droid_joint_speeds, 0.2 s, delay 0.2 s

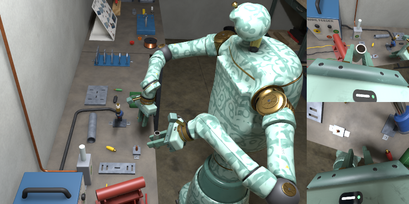R joints 71 29 -82 103 -151 104 15, 458 -95 111, 15 4 -99, 42 -91 2, 28. L joints 52 70 -43 138 -151 72 24, 474 228 312, 76 -32 -57, -39 -92 0, 24. Torso joints 394. Base. Camera 634 945 1067, -17 -77 -62, -98 17 5

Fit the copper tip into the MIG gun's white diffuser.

[0.11, -0.62, -0.06, -0.92, 0.24, 0.07, -0.35, 0.74, 0.00, 0.00, 0.00, 0.00, 0.00, 0.01, 0.00, 0.87, 0.000, 0.000, 0.000, 0.00]
